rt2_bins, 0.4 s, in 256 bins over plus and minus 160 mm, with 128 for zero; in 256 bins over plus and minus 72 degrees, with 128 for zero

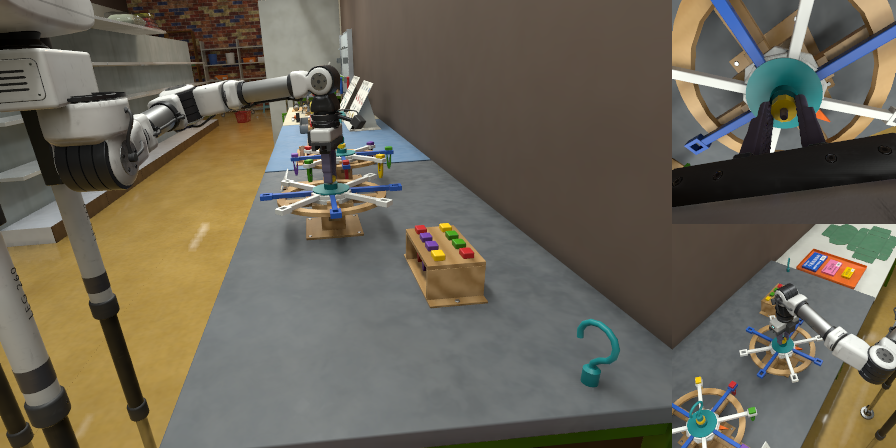R 681 202 137, 0 0 -100, -47 -88 0, 26. Base. Camera 497 -791 402, 18 92 -36, 98 -21 -6

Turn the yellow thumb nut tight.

0 128 128 128 127 129 61 255 128 128 128
